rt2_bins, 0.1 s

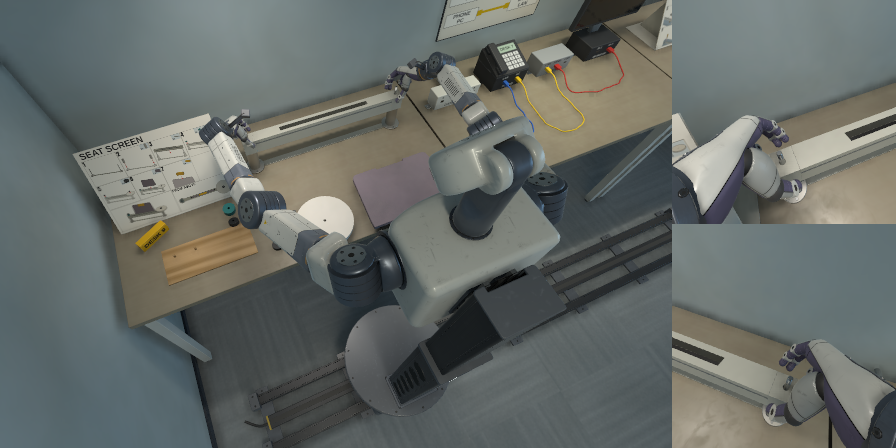R 783 -283 943, 0 44 -90, 100 -1 -1, 60, tips 15 9 125, 24 84 125, 7 84 125, -10 40 66, -22 39 59. L 788 282 940, 0 -44 -90, -100 0 0, 60, tips 15 -9 125, 24 -84 126, 7 -84 126, -10 -40 65, -21 -39 58. Base. Camera -175 379 1962, 45 -20 -87, -40 -92 1

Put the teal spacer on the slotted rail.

0 128 128 138 128 128 128 96 128 128 128 128 128 128 128 128 128 128 128 128 128 128 128 128 128 138 128 128 128 95 128 128 128 128 128 128 128 128 128 128 128 128 127 128 129 128 128 128
